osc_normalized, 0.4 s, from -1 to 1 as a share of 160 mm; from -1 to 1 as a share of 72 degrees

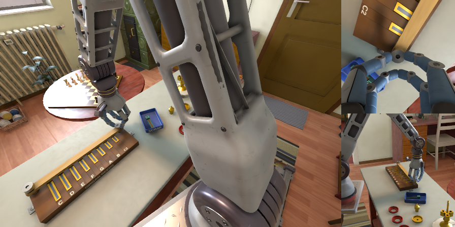R 765 120 66, 0 0 -100, 67 75 0, 19, tips 18 -17 146, 18 17 146, -18 4 140, -18 -5 141. Base. Camera 312 147 514, 60 -37 -71, -53 -85 0

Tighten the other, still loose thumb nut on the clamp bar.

[-0.062, -0.028, 0.000, -0.004, 0.002, -0.505, 0.93, 0.000, 0.000, 0.000, 0.000, 0.000, 0.000, 0.000, 0.000, 0.000, 0.000, 0.000, 0.000, 0.000, 0.000, 0.000]
